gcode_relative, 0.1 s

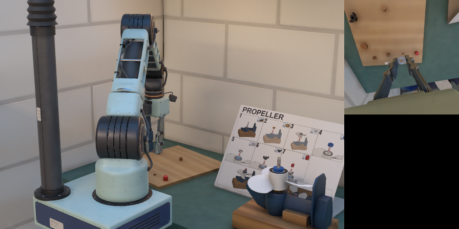R 522 323 118, 0 0 -100, 1 -100 0, 26. Base. Camera -878 -900 744, 75 61 -26, 63 -77 0

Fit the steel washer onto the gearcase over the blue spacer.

G91 G1 X-3.6 Y-22.4 Z7.6 A0.0 B0.0 C0.0 S21.8
